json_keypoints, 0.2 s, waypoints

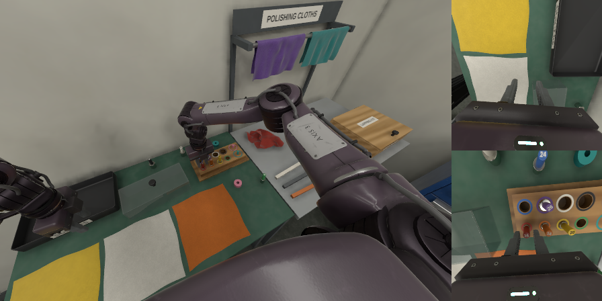R 575 -95 82, 0 0 -100, 10 -99 0, 28. L 434 319 171, 0 0 -100, 100 1 0, 39. Base. Camera 129 -28 677, 60 -25 -75, -38 -92 0
{"right": {"points": [575.3, -94.8, 201.9, 572.7, -71.5, 81.8, 577.6, -118.8, 81.9]}, "left": {"points": [434.3, 319.3, 291.3, 463.4, 319.4, 171.2, 404.6, 318.8, 171.4]}, "base": [0.0, 0.0, 0.000]}

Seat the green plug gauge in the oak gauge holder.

{"right": {"points": [571.2, -101.0, 224.3, 568.5, -77.6, 104.3, 573.4, -124.9, 104.3]}, "left": {"points": [434.0, 319.1, 291.4, 463.2, 319.3, 171.3, 404.4, 318.8, 171.4]}, "base": [-0.1, 0.0, 0.000]}
